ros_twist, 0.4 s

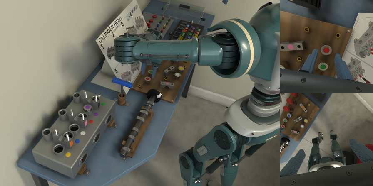R 342 -86 416, 0 0 -100, 0 -100 0, 110. L 409 262 60, 0 0 -100, 76 65 0, 41. Base. Camera -415 815 942, 59 -37 -72, -47 -88 7

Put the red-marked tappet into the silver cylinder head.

right_twist: {linear: {x: 0.000, y: 0.000, z: 0.000}, angular: {x: 0.00, y: 0.00, z: 0.00}}
right_gripper: {position: 0.110}
left_twist: {linear: {x: -0.003, y: 0.001, z: -0.042}, angular: {x: 0.00, y: 0.00, z: 0.00}}
left_gripper: {position: 0.041}
cmd_vel: {linear: {x: 0.000, y: 0.000}, angular: {z: 0.000}}
